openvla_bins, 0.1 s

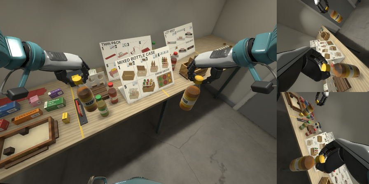R 214 -47 403, 14 45 88, -79 -48 37, 23, tips 14 27 124, 24 65 125, 6 63 125. L -214 -46 403, -17 39 91, -79 49 -36, 23, tips 15 -25 125, 24 -63 126, 6 -63 126. Base. Head 0 48. Camera 648, 0 -67 -74

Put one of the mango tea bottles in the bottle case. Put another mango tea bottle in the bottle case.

128 128 128 128 128 128 21 128 128 128 128 128 128 128 128 128 128 128 128 128 128 128 21 128 128 128 128 128 128 128 128 128 131 115 130 128 128
